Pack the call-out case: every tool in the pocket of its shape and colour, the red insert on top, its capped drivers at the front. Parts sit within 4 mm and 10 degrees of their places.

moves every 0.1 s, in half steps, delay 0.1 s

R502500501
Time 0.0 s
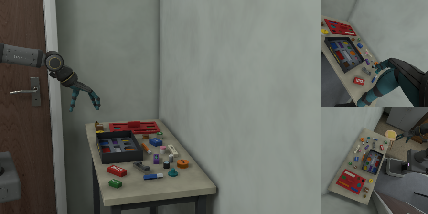C515 R429599621500600500590500544080t513490603i518589604m503590605e335545576

Rm500499500
Ri498500500m500484499
Ri496500500m500463488
Ri496500500m501452468
Ri497500500m502463463
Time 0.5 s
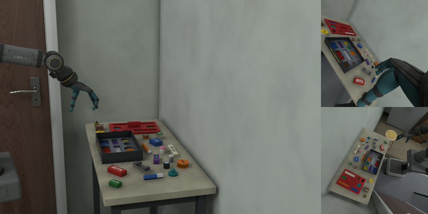C515 R429599621500600500590500544074t513490603i515589604m503564600e335545576

Rm502483472
hold
Rm500498494
Rm500499495
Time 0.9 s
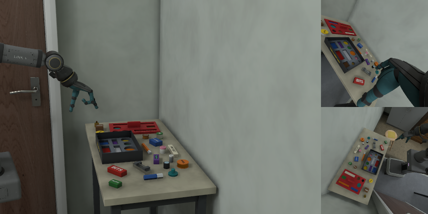C515 R429599621500600500590500544061t513490603i513589604m505537566e335545576

B502503498
B508511494
B515522487
B523532481
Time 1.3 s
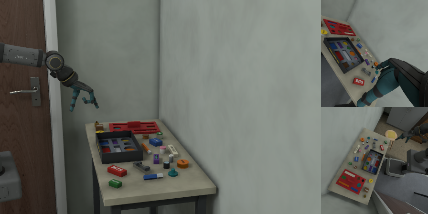C515 R430599622500600500590500543060t513489603i513589604m505536562e336545578

B530541475
B535547471
B538551469
B539553468
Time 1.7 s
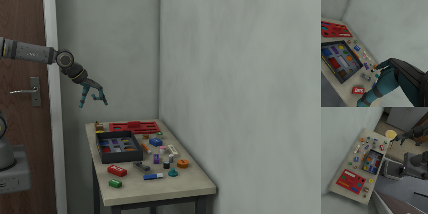C515 R438599637500600500593500536060t513489603i513589604m505536562e340545597

B538553468
B536549470
B532543473
B526535478
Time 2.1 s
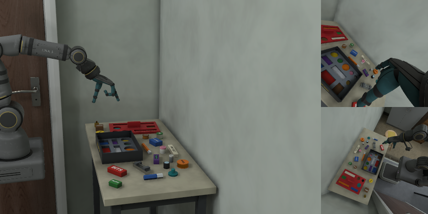C515 R447599651500600500596500529060t513489603i513589604m505536562e347545622

B518526484
B510515491
hold
hold
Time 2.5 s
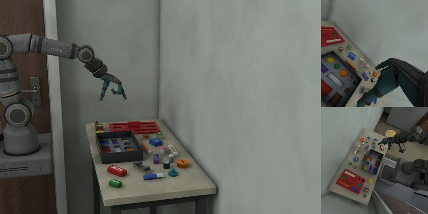C515 R453600659500600499597500524060t513489603i513589604m505536562e352545636

hold
hold
hold
hold
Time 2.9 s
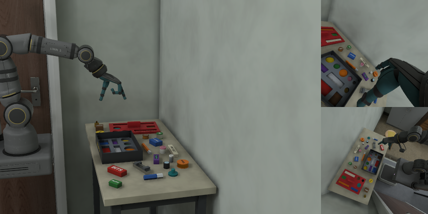C515 R453599659500600500597500524060t513489603i513589604m505536562e352545636

R521506497498502499500t500502501i500498501
R545512495496506499500t500507501i499493501
R576522493494508498500t500512501i500489501
R597532492492512498500t500512501i500488501
R612544490488514497500i500492499
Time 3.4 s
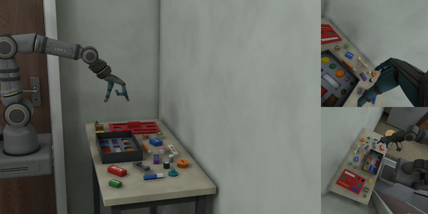C515 R459601658500600498598500522052t513494604i513582606m505536562e358544637

R621552488488514497500t500506499i500492499
R623558489488514497500t500503498i500490499
R623564489488514497500t500507499i500488500
R618574490488514497500t500510500i500495500
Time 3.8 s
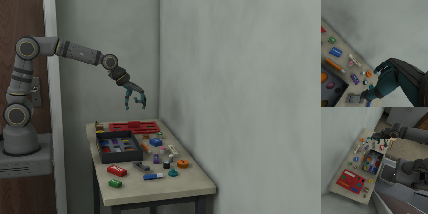C515 R479609656500600491599501514035t513505605i513570605m505536562e378546641

R613582488488514497500t500511500i500495500
R604590490490514497500t500503500i500496500
R596598490490512497500t501514497i502482496m500500498
R584608493490510497500t500502500i500498500m500501500
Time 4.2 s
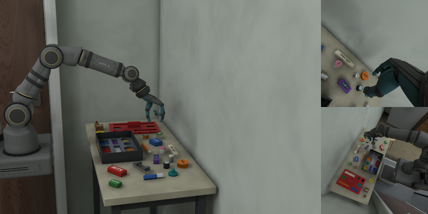C515 R497621654500599485600501506023t513514605i513563605m505536562e399556645

R570614492493508496500t500505499i500496499
R551612495495506497500t499498501i499508502
R534602497m500500501
R517580498
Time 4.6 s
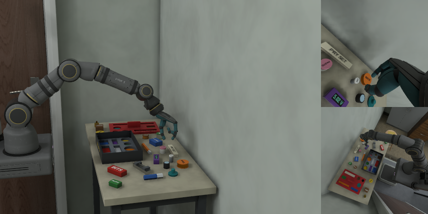C515 R512642653499598480600501499014t513520604i513556604m505537562e413570650

R509558498
R502530499
hold
hold
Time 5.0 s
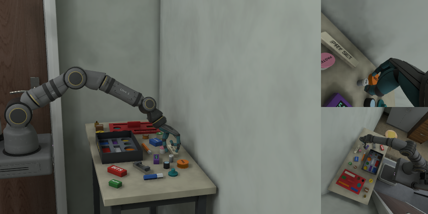C515 R515654653500598479600500499017t513518604i513560605m505537562e417577651

R500500500
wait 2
R499506498
R497514495
R497520495
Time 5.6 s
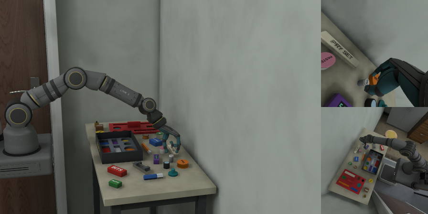C515 R515655653500598480600500499017t513518604i513560605m505537562e417577652

R499522498
R501518498
R500514500
hold
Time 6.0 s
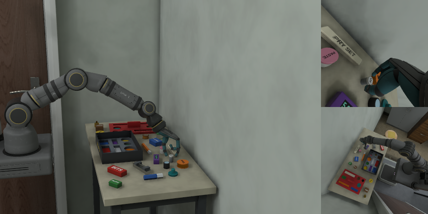C515 R514659652500598479600500499017t513518604i513560605m505537562e418578652

hold
hold
Rt500503500i500497500
Rt500506500i500495500
Ri500495500
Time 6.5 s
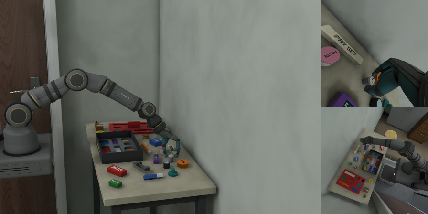C515 R514660652500598479600500499017t513519604i513560605m505537562e418579652

Rt500505500i500495500
Rt500504500i500495500
Ri500495500
Rt500501499i500498499
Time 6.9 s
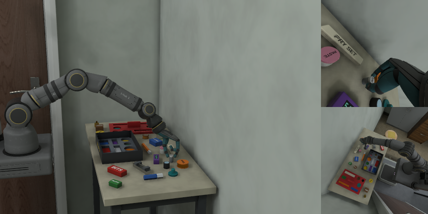C515 R514659652500598479600500499008t513525605i513554606m505537562e418579652

Rt500505498i500494498m500500499
Rt501509497i502491497m500500497
Rt501511497i502490497
R499496498m500500497
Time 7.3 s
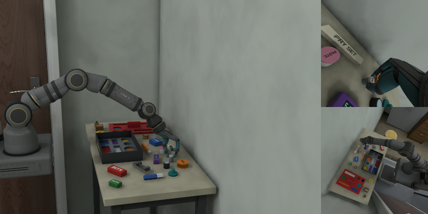C515 R514659652500598479600500499007t513525604i513553605m505537562e418579652

R494478498498498499500i501490497m500500497
R484458500499492498500
R462442504499482496500m500500497
R436436508502470494500
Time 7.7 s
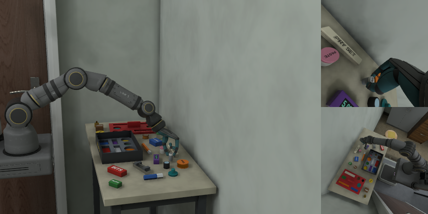C515 R513657652501598479600499500006t513526604i513552605m505537558e416576652

R413440510502458494500
R398450510502450492500m500500498
R392464511502448492500
R389474512504448493500
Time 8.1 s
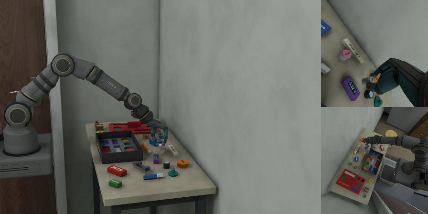C515 R500646654510598481597495522006t513526604i513552605m506537556e405560646

R396486512504450493500m500501498
R404496512504452493500
R417510509503458495500
R438534508505468495500
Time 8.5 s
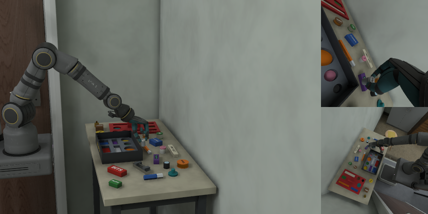C515 R482643656520597487586489550007t513526604i513552605m506538553e392552631

R462552504505478497500
R482558504
R494546500
hold
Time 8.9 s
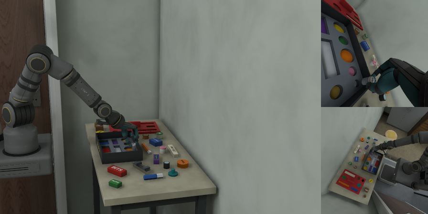C515 R474650658524597492576486563007t513526604i513552605m506538553e392554621

R500510500
hold
hold
hold
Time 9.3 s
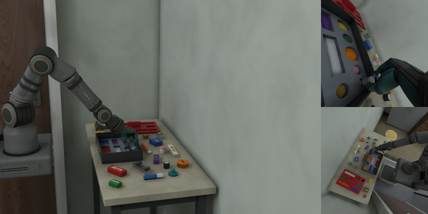C515 R473654658524597493576486563007t513526604i513552605m506538553e394555621

R500504500501500498500
R500510500501502496500
R500512500
R500508500
R501504498
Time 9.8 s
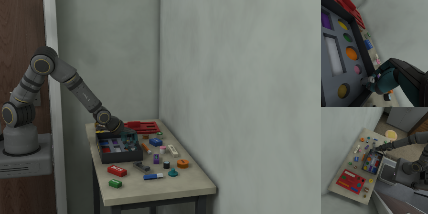C515 R473655658525597493577485563007t513526604i513552605m506538553e395555622

R499502498
R500504500497500503500
R502506501494500509500
R505508503491500512500
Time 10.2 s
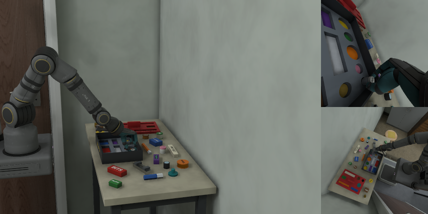C515 R473656658525597492577485562007t513526604i513552605m506538553e395555623

R505508503491500512500
R505508505491500510500
R505508505491500510500
hold
